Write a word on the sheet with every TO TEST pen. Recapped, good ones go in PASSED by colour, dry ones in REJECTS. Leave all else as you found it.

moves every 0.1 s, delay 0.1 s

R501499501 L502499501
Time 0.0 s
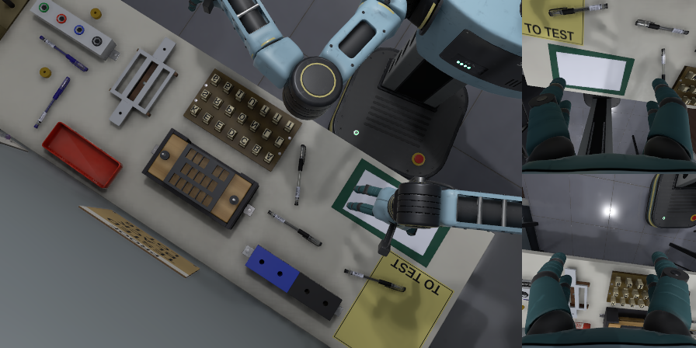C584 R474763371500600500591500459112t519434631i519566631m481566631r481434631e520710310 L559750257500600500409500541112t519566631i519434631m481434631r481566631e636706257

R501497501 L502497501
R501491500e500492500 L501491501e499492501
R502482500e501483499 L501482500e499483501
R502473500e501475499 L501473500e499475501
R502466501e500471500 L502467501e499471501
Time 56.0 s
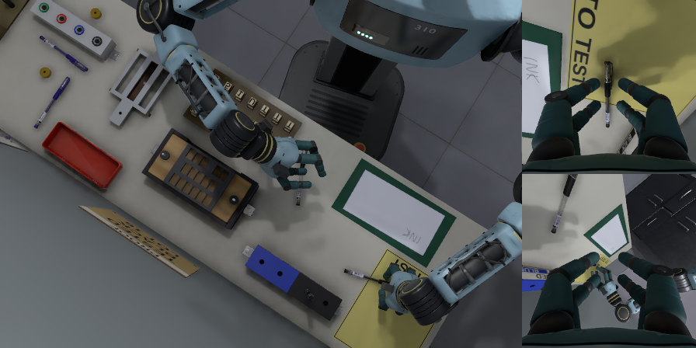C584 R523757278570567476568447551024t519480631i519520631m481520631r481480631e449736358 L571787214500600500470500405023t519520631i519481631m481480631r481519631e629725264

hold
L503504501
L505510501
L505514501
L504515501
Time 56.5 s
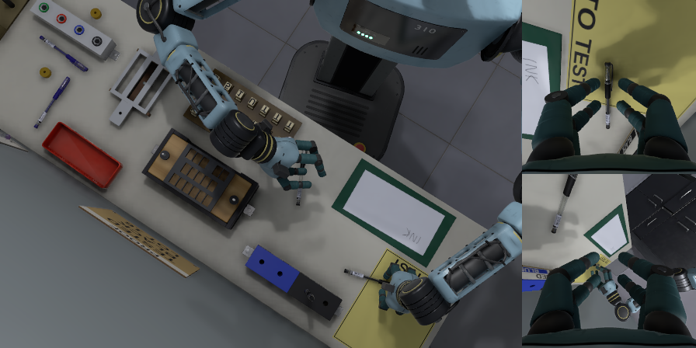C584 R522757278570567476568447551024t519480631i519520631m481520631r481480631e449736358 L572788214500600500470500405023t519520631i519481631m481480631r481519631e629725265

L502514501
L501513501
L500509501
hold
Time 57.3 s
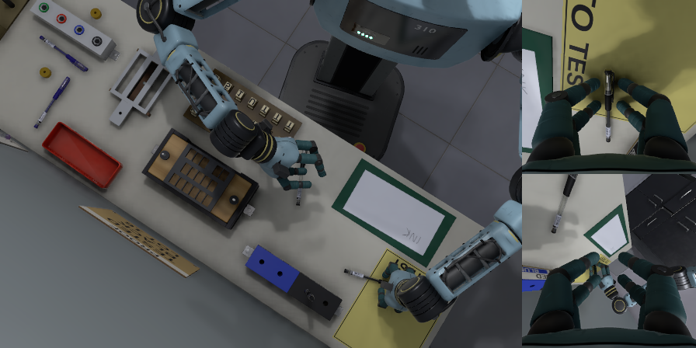C584 R523757278570567476568447551024t519480631i519520631m481520631r481480631e449736358 L573794214500600500470500405022t519519631i519481631m481481631r481519631e629727265

Lt500495500i500504500m500505500r500495500
Lt500495500i500504500m500505500r500495500
Lt500495500m500505500
Lt500499500i500499500m500505500r500495500
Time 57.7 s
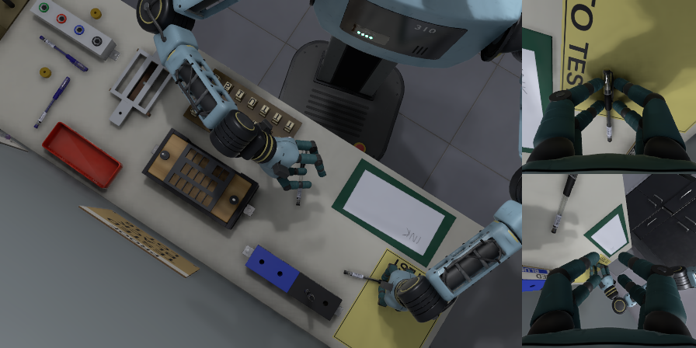C584 R522757278570567476568447551024t519480631i519520631m481520631r481480631e449736358 L573794214500600500470500405011t519513631i519485631m481487631r481513631e629727265

Lt500497499i500503499m500503499r500497499
Lt500494498i500508497m500507497r500493497
Li500509497
Lt500495498m500507497
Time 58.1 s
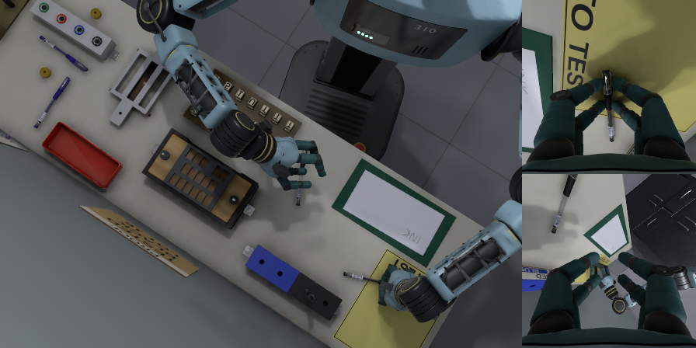C584 R522757278570567476568447551024t519480631i519520631m481520631r481480631e449736358 L573794214500600500470500405009t519511631i519486631m481489631r481511631e629727265

hold
hold
L501495501
L501489501
L501478501
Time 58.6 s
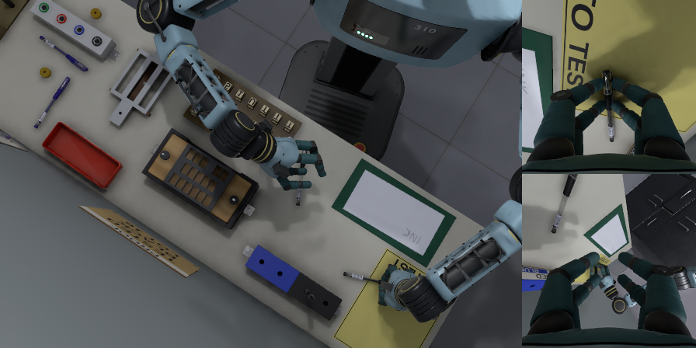C584 R522757278570567476568447551024t519480631i519520631m481520631r481480631e449736358 L573794214500600500470500405009t519511631i519486631m481489631r481511631e629727265

L500470502500498501500
L498466504501489504500
L495467508503479507500
L492471512507466511500
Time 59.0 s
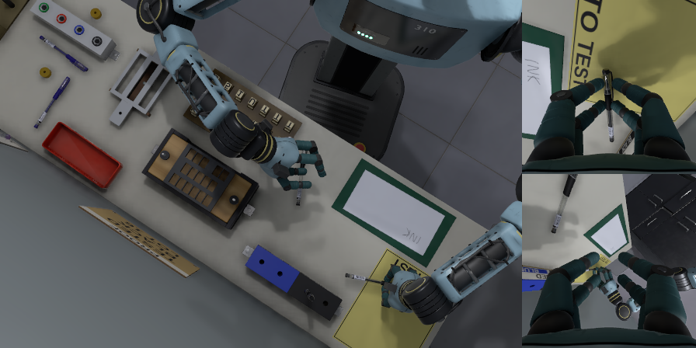C584 R523757278570567476568447551024t519480631i519520631m481520631r481480631e449736358 L572786215499600500473500404009t519511631i519486631m481489631r481511631e631725265

L489477516510456514500
L488481518514450515500
L487482519517448515500e516505508
L487482519520448514500
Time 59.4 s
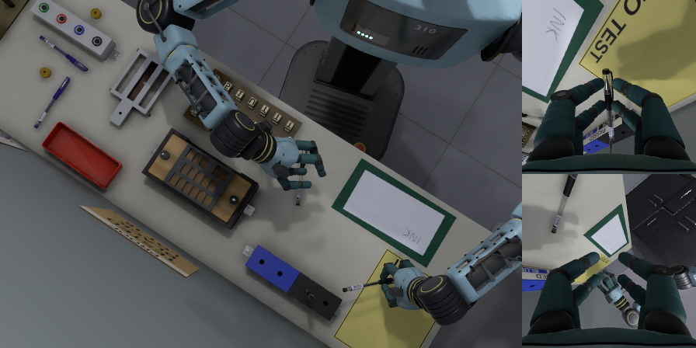C584 R523757278570567476568447551024t519480631i519520631m481520631r481480631e449736358 L569778219483598505517508402009t519511631i519486631m481489631r481511631e636725266

L487483519523448513500
L487483519526449513500
L487483519528451512500
L487483519531452511500
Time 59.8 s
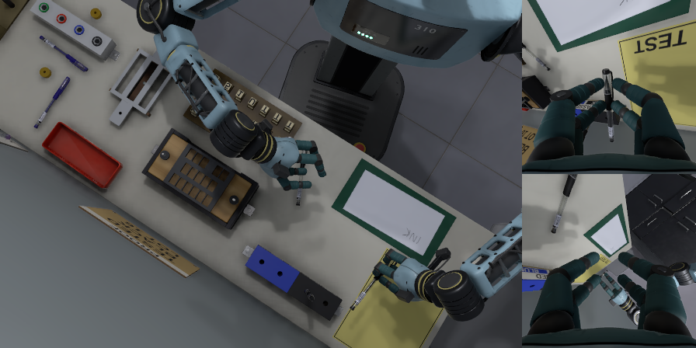C584 R523757278570567476568447551024t519480631i519520631m481520631r481480631e449736358 L564772226463592513565535433009t519511631i519486631m481489631r481511631e641727269

L486483519533454510500
L486483519536455509500
L486483519538457508500
L487483519541459508500
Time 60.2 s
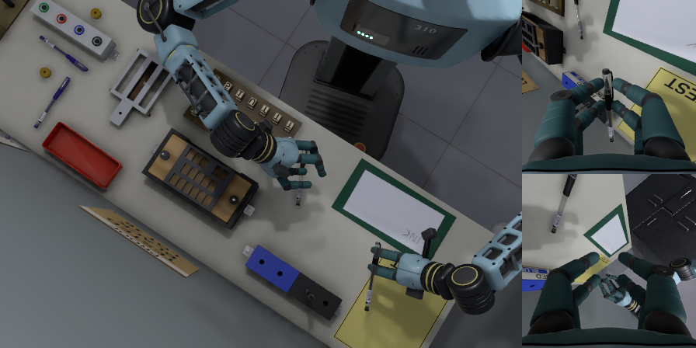C584 R523757278570567476568447551024t519480631i519520631m481520631r481480631e449736358 L559766232444581519581558492009t519511631i519486631m481489631r481511631e645731273

L487484519543461507500e509507510
L486484519545464507500e508506510
R500499501500500499500 L486484519547466506500
R501498501500501495500 L486484519548469505500
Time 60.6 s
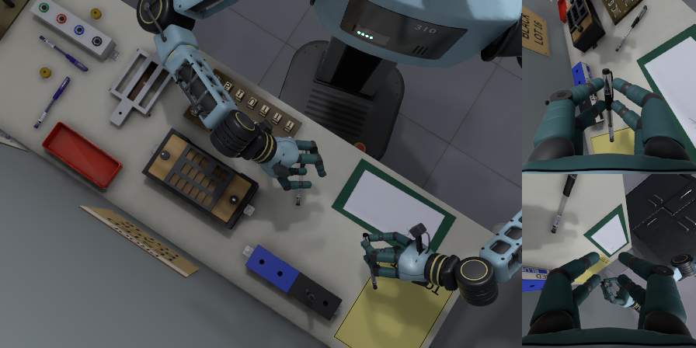C584 R523757278570567476568447551024t519480631i519520631m481520631r481480631e449736358 L553760239427563526563548561009t519511631i519486631m481489631r481511631e649734278

R503497500501503489500 L486484519550471504500
R506494500502505480500 L486484520552474504500
R508491499504506472500 L486483520553476504500
R510490498505507465500 L486484520554479503500
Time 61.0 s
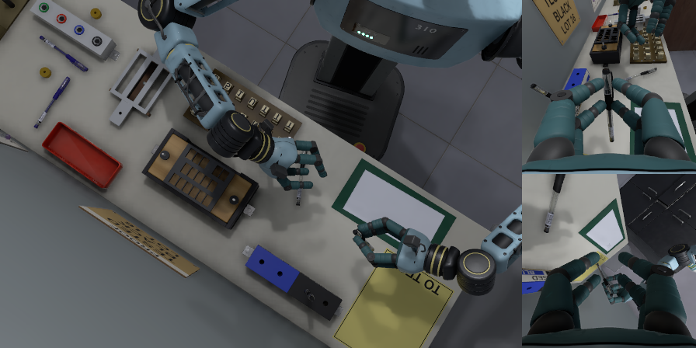C584 R524756278576559474563440549024t519480631i519520631m481520631r481480631e450737360 L549755244416546530538510592009t519511631i519486631m481489631r481511631e651736280

R511489498507506462500 L485484520555482503500
R511489497507505460500 L485484519556486502500e500508507
R512489497508503461500 L485484519556489502500
R513490497507502465500 L486484519556492502500
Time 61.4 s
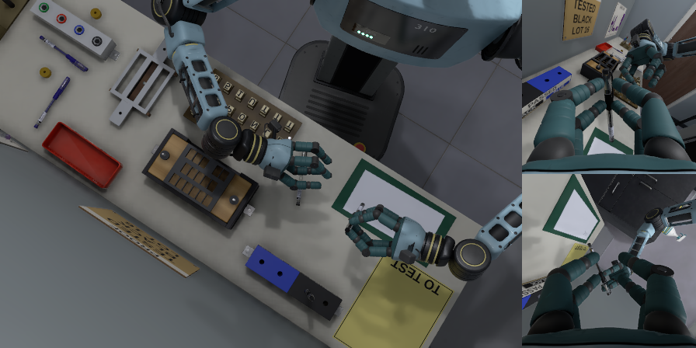C584 R528751277594521472531414540024t519480631i519520631m481520631r481480631e458748366 L543748252408522533516446582009t519511631i519486631m481489631r481511631e652739284

R515491497505500472500 L487486518553494502500
R517493496503500481500 L489488515544497502500
R519495496502500488500 L492491511532499501500
R521496495 L495494507519500501500
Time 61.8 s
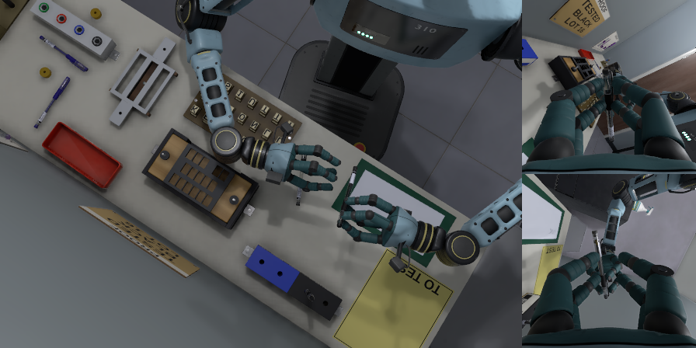C584 R532748275596494471505406535024t519480631i519520631m481520631r481480631e465754366 L539744257406503533513412545009t519511631i519486631m481489631r481511631e651742286

R521497496 L498497504
R515497497
R508498499500500500500
hold
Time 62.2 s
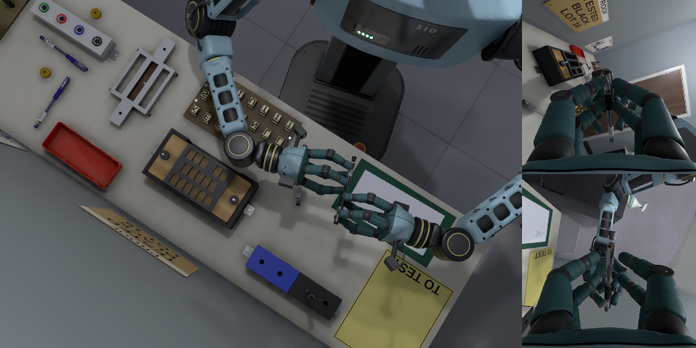C584 R539747273595490471500406534024t519480631i519520631m481520631r481480631e469756364 L538742258406497533513405529009t519511631i519486631m481489631r481511631e650743287

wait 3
R500500501
hold
hold
R500500501503500499500t500502499i500498499m500498499r500503499
R500500502506501498500t500506498i500493498m500493498r500508498
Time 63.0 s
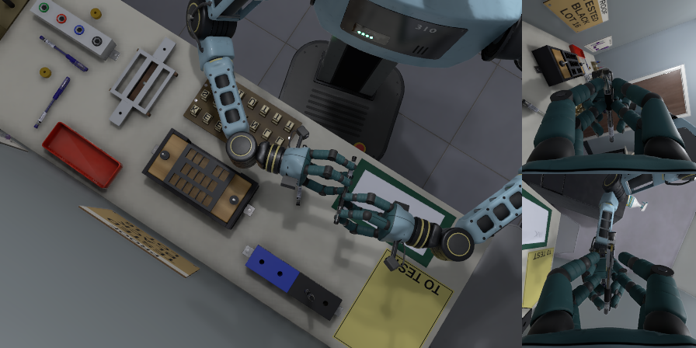C584 R539747273595490471500406534024t519480631i519520631m481520631r481480631e469756364 L538742258406497533513405530009t519511631i519486631m481489631r481511631e650743287

R500500502506501498500t500505500i500496500m500496500r500505500
R500500502m500497501
Rt500503501i500498501m500498501r500502501
Rt500504500i500497501m500497501r500504501
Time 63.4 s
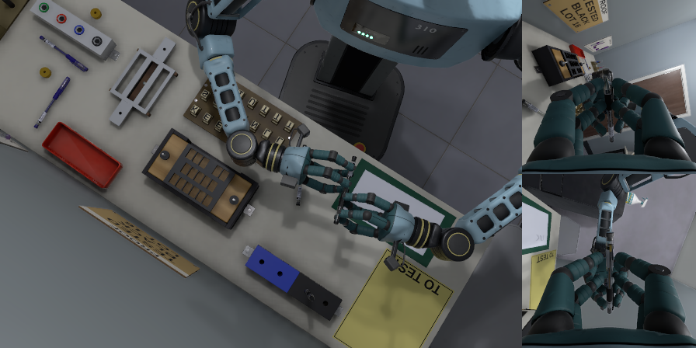C584 R539747274595489470498404528014t519485631i519516630m481516631r481485631e469756365 L538742258406497533513405530009t519511631i519486631m481489631r481511631e650743287

Rt500505500m500496500r500504500
Rt500505500i500496500m500495500r500505500
Rt500505500i500495500m500495500r500505500
Rt500499500i500499500m500500499r500505500
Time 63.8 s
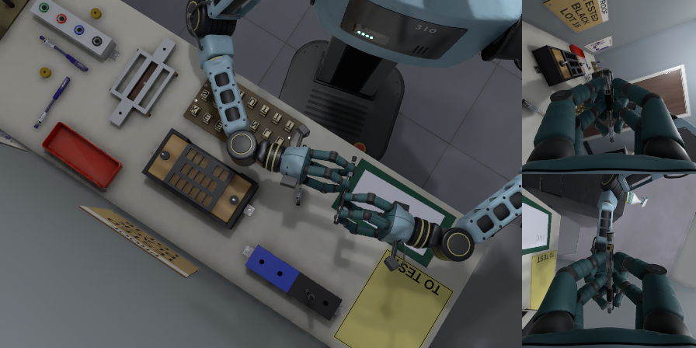C584 R539747274595489470498404528007t519490631i519513631m481513631r481489631e469756365 L538742258406497533513405530009t519511631i519486631m481489631r481511631e650743287

Rt500503498i500496498m500495498r500504498
Rt500506497i500490496m500490496r500509496
Rt500510496i500486494m500486494r500513493
hold
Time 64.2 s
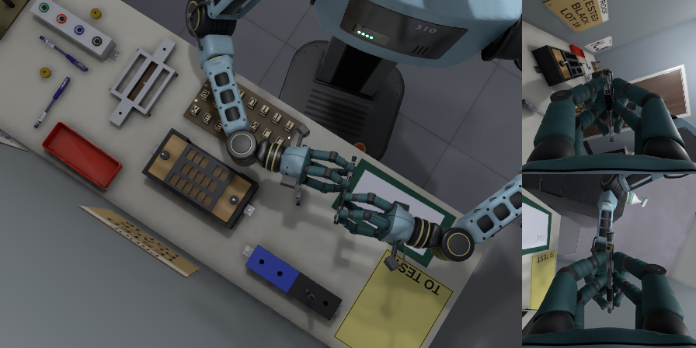C584 R539747274595489470498404528006t519491631i519512631m481512631r481490631e469756365 L538742258406497533513405530009t519511631i519486631m481489631r481511631e650743287

Rt500508497
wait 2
Lt500498500i500504499m500503499r500497499
Lt500499500i500499500m500501500r500501500
Lt500502500i500498500m500498500r500502500
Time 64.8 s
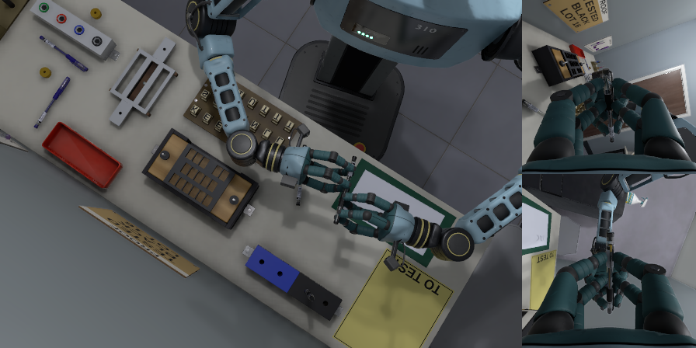C584 R539747274595489470498404528005t519491631i519512631m481512631r481491631e469756365 L538742258406497533513405530009t519512632i519486631m481489631r481511631e650743287

Lt500504500i500496500m500496500r500504500
hold
Lt500503500i500499500m500497500r500503500
Li500501500m500498500r500502500
hold
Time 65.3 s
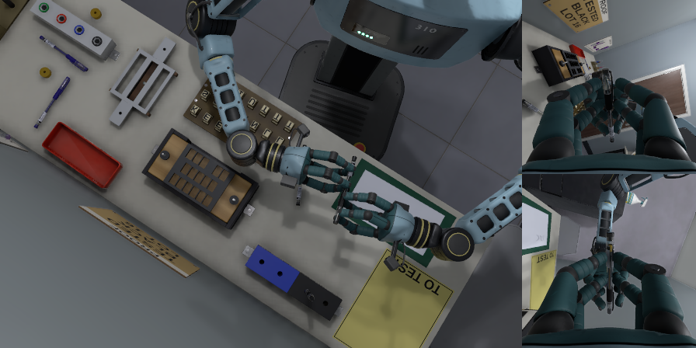C584 R539747274595489470498404528005t519491631i519512631m481512631r481491631e469756365 L538742258406497533513405530017t519516632i519483631m481484631r481516631e650743287

R501501500500499502500 L502500500500499498500t500504500i500497500m500496500r500504500
R504504498499498505500 L506502499500498495500m500496500r500504500
R509510495496497511500 L513504496501496489500
R514516491494495519500 L521507493501493482500
R519522486491493527500e490488463 L529510489501490475500
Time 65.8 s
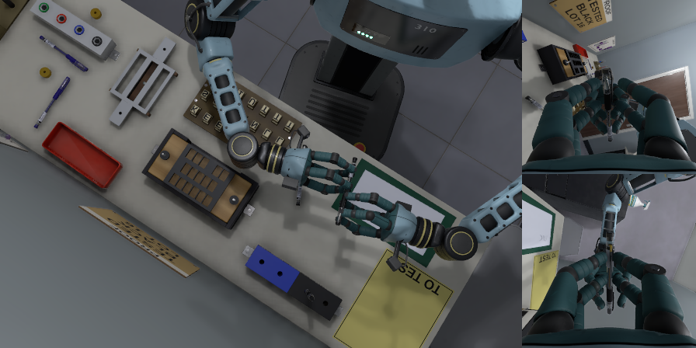C584 R540748273596494472502404529005t519491631i519512631m481512631r481491631e469756362 L540743257405502531508405530023t519520632i519480631m481481631r481519631e653741287

R523526482489491533500e490484452 L536513486502488468500
R525528479488490537500e495481446 L540516484502487464500
R526527477487490540500 L541517483502487462500
R525524477488491539500 L540517483502487464500
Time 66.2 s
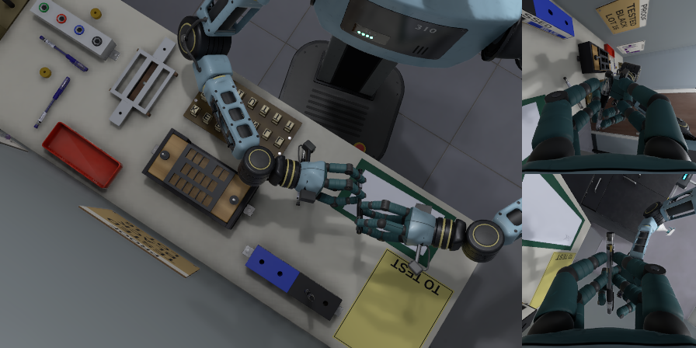C584 R548757267595523480530414541005t519491631i519512631m481512631r481491631e466752349 L550748253408533520473408527024t519520632i519480631m481480631r481520631e664727285

R522520478488492536500 L536516484502487467500
R518515482490493530500 L530513487501489472500
R513510487493495522500 L522509491501492479500
R508505492495497514500 L514506495500495486500
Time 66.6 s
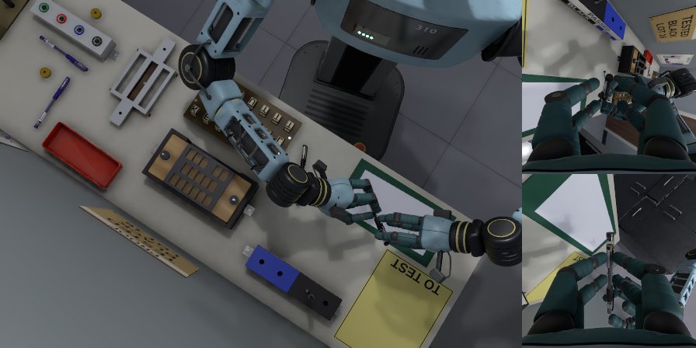C584 R556766259578560484557440556005t519491631i519512631m481512631r481491631e470744329 L564755246427568508434427518024t519520632i519480631m481480631r481520631e668715284

hold
R501500500499499503500
hold
L499499501
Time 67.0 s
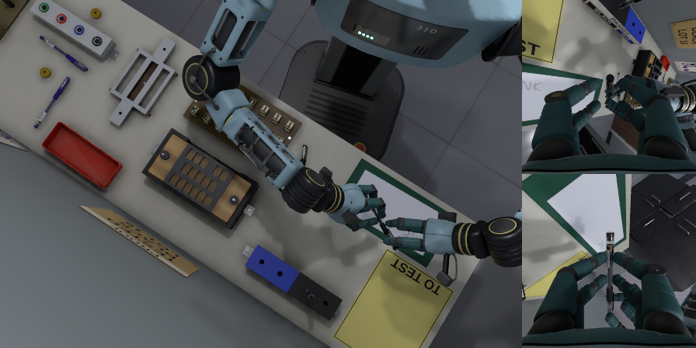C584 R557767257573567484561447559005t519491631i519512631m481512631r481491631e471743326 L567756245433574506428433516024t519520632i519480631m481480631r481520631e668715284

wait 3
L499499502
L498499502
hold
hold
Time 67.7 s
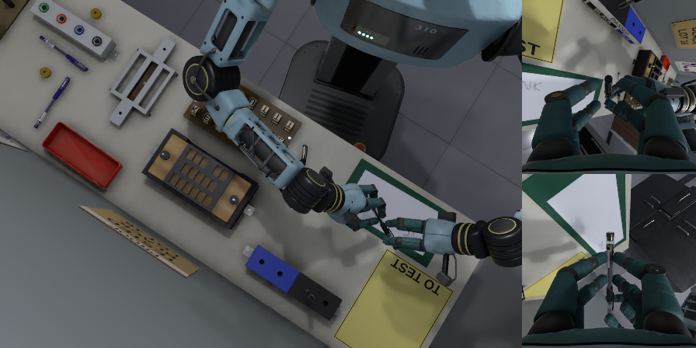C584 R557767257573567484561447559005t519491631i519512631m481512631r481491631e471743326 L566756245433574506428433516024t519520632i519480631m481480631r481520631e668715283

hold
Rt500509496i500484493m500485494r500515493 L500500501
Rt500515493i500476487m500477488r500523487 L501500502t500494500i500505500m500506500r500495500
Rt500517491i500473484m500474485r500526484
Rm500474485 Lt500494500i500505500r500495500
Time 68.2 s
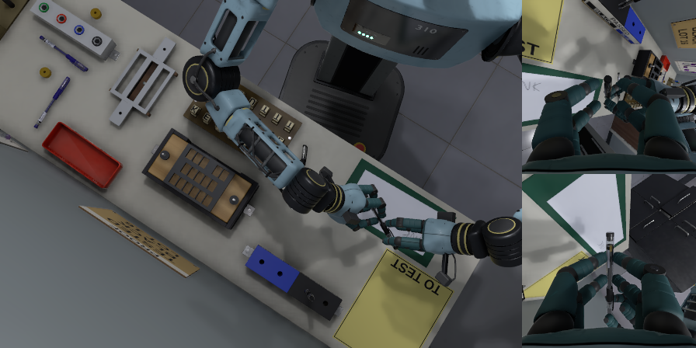C584 R557767257573567484561447559004t519491631i519511631m481511631r481491631e471743326 L566756245433574506428433516020t519517632i519482631m481482631r481518631e668715283

Rr500526484 Lt500494500i500505500m500506500r500495500
Lt500494500i500505500m500506500r500495500
Lt500494500i500505500m500506500r500495500
Lt500498499i500502500m500506500r500495500
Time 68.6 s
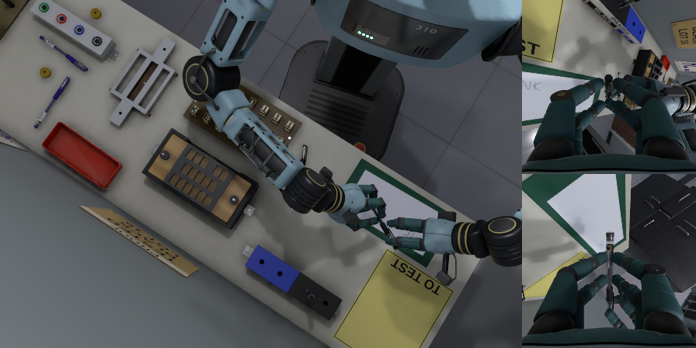C584 R557767257573567484561447559003t519492630i519511630m481511630r481491630e471743326 L567756245433574506428433516009t519511632i519486631m481488631r481513631e668715284

Li500500499m500506500r500495500
Lr500495500
Lt500497499i500503499m500502499r500499499
Lt500491496i500514495m500511494r500489494
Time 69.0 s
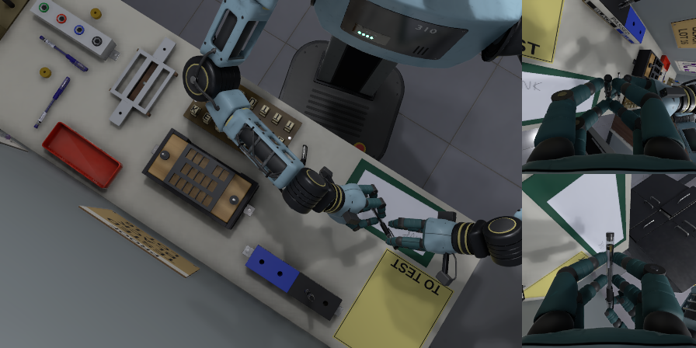C584 R557767257573567485561447559003t519492630i519511630m481511630r481491630e471743326 L567756245433574506428433516008t519510631i519486631m481494632r481508632e668715284

Lt500484493i500524489m500521487r500479488
Lt500480489i500529484m500526482r500474483
Lm500525483r500475484
Lt500481490
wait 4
R499499501
hold
hold
L501497497t500475484i500538473m500534473r500466474
L503494492t500472482i500541469m500537469r500463470
L505491488m500537468r500463469
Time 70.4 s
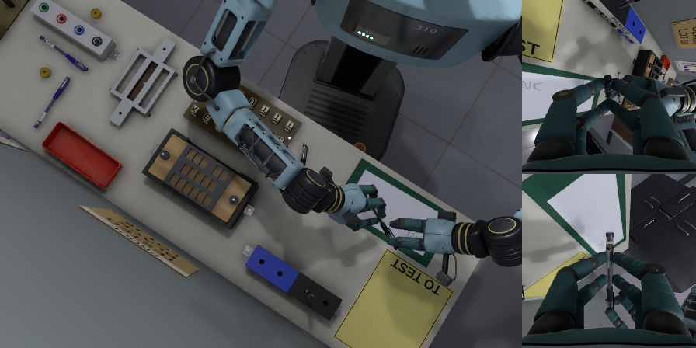C584 R557767257573567485561447559003t519492630i519511630m481511630r481491630e471743326 L567756245433574506428433516004t519508630i519489631m481496630r481506630e668715283

L506488485
L506489486t500472482i500541468
L506489487
L505490487
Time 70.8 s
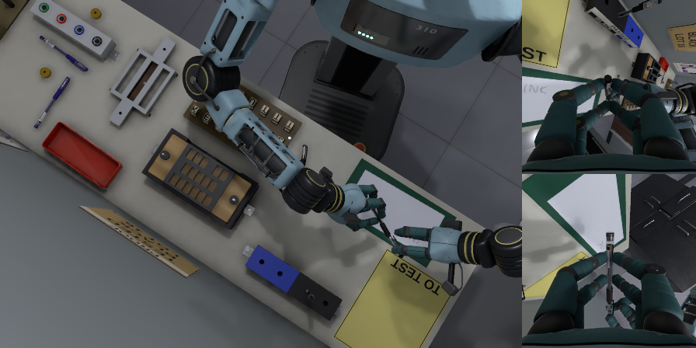C584 R557767257573567484561447559003t519492630i519511630m481511630r481491630e471743326 L568753240433574506428433516003t519508630i519489631m481496630r481506630e667715282

L505490488
L503493492
hold
L500498500
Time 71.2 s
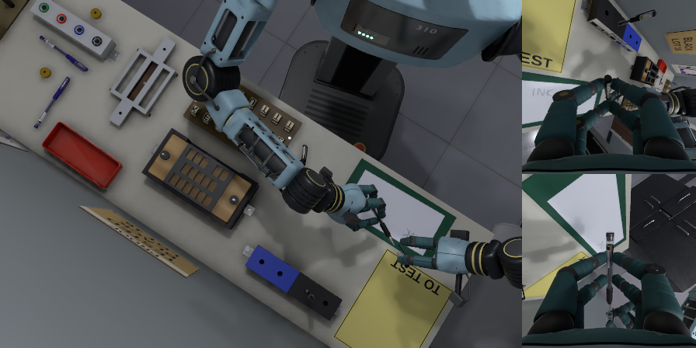C584 R557767257573567484561447559003t519492630i519511630m481511630r481491630e471743326 L570751236433574506428433516003t519508630i519489631m481496630r481506630e666714281

hold
hold
R498503505502503500500t500521489i500468479m500468480r500532479 L498492499t500473483i500539470m500535470r500464471
R499505507506507499500t500521487i500467477m500467478r500533477 L497484495t500474484i500538472m500534472r500466473
R506506503515519498500t500522487i500466477 L496470490t500475485i500537473m500533473r500466474
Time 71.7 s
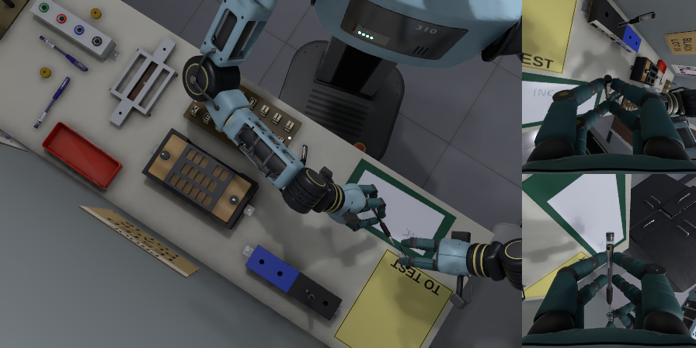C584 R557768257572567484562447558003t519492630i519511630m481511630r481491630e471743326 L570750235433574506428433516003t519508630i519489631m481496630r481506630e666714281

R514505495526531496500 L495459486t500476485i500537474m500533474r500467475
R521504488533540494500 L493450483t500476486i500536475e482491480
R524503485537546492500 L493448482m500532475r500468476
R526503484538548490500 L494456485
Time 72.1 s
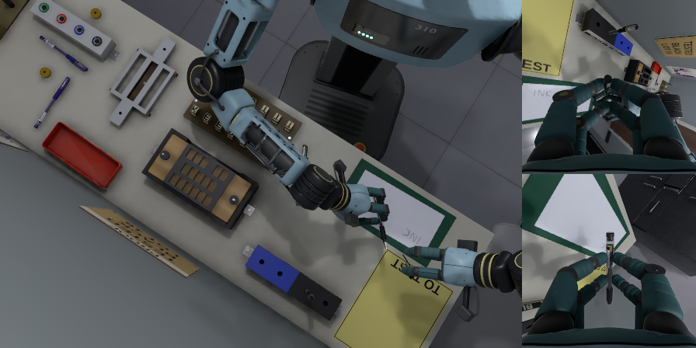C584 R562770256569569479572432516003t519492630i519511630m481511630r481491630e477745325 L568736230433574506427433516003t519508630i519489631m481496630r481506630e660712275

R526503484538550489500 L495467490
R526503484537550488500 L497480495
R526503485536551487500
R526503484535551485500
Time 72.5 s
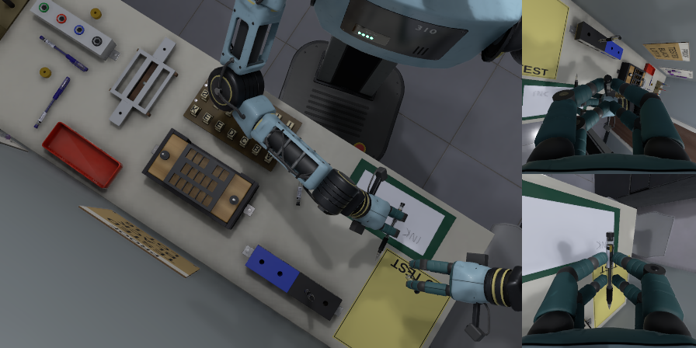C584 R569771250565571473557431456003t519492630i519511630m481511630r481491630e485748323 L567726226433574506427433516003t519508630i519489631m481496630r481506630e657710272

R526503484535551484500
R525503484534551483500 Lt500477487i500535476m500531476r500469477
R525503484533551482500
R525503485532552481500e542501500
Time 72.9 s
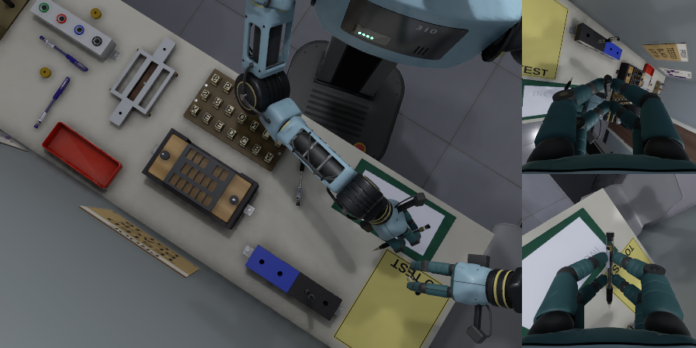C584 R578772244560572466506453412003t519492630i519511630m481511630r481491630e499751322 L567725226433574506428433516003t519508630i519489631m481496630r481506630e657710272

R525504486529550481500e529494493
R520506488523541484500e516491490
R514510491517531488500e509491491
R508514495510519492500e505496496
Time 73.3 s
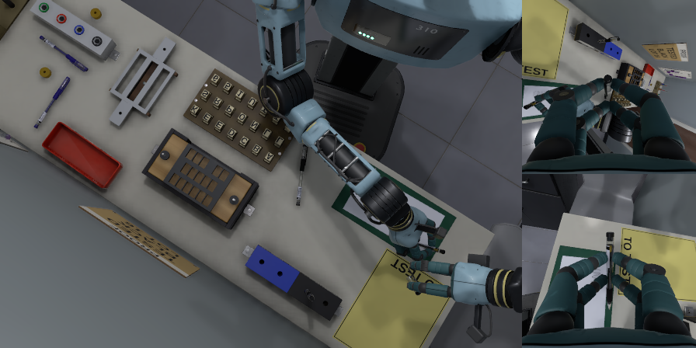C584 R586774238554573458450488414003t519492630i519511630m481511630r481491630e510750320 L567725226433574506428433516003t519508630i519489631m481496630r481506630e657710272

R503516498505510495500
R501512500
hold
hold
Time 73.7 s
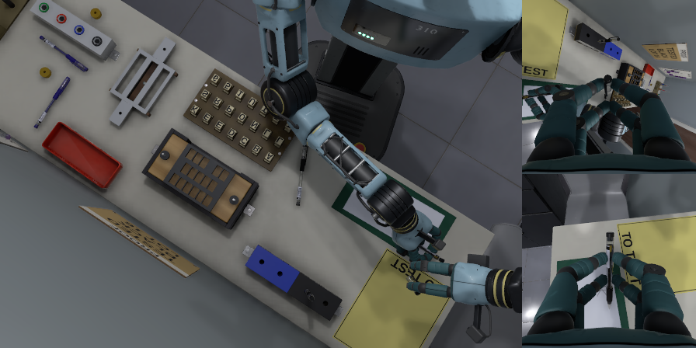C584 R588779237552573456436500424003t519492630i519511630m481511630r481491630e511749320 L567725226433574506428433516003t519508630i519489631m481496630r481506630e657710272

hold
hold
R499500502
R499501502
R499502501
